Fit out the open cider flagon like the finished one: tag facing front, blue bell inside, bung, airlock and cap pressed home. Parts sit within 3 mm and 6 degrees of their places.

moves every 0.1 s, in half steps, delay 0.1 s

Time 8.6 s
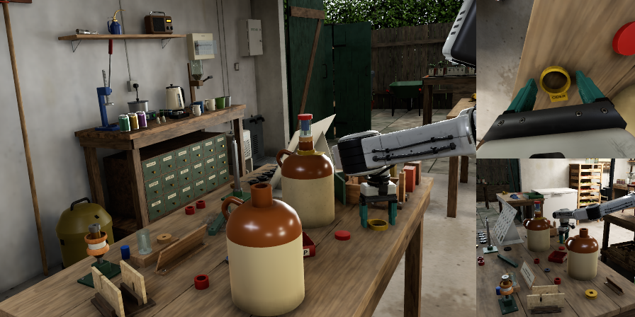C514 R600637555500600500400500496077e567560481

hold
R501500498500500500474
hold
hold
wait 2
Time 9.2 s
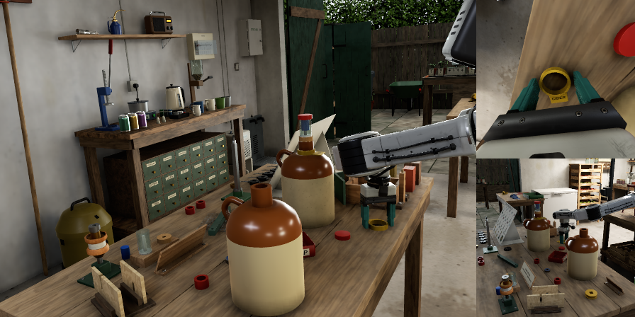C514 R600638555500600500400500496059e567560481

hold
hold
hold
R498486496500508500491
R493474488500518500500
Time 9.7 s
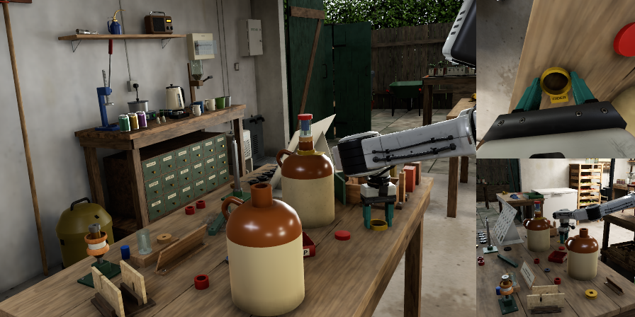C514 R600637554500600500400500498057e567560481

R480460475500528500500
R471450464500534500500e455466470
R463440459500536500500e449460461
R459436456498538499500e451460458
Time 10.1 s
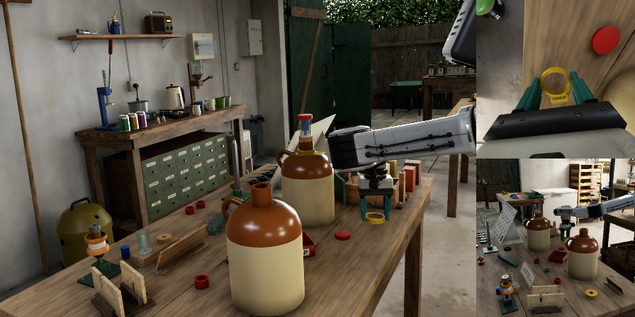C514 R593625546500600501403500525057e558553474

R456432457498540499500
R454432460500538500500
R450430463500538500500
R447430465499538502500
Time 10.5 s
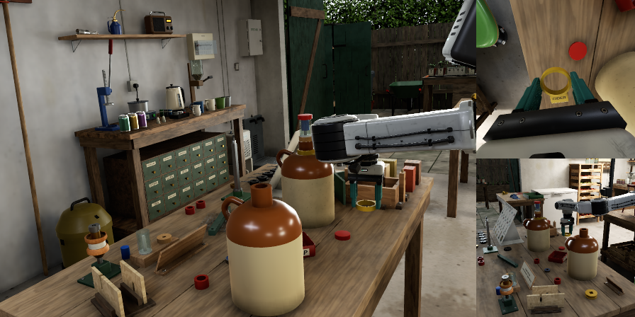C514 R582610538500600501415500552057e548545464

R444434465497538501500e470458459
R443436467498538499500e470454454
R440438463500538500500e473462454
R440440460500538500500e474466449
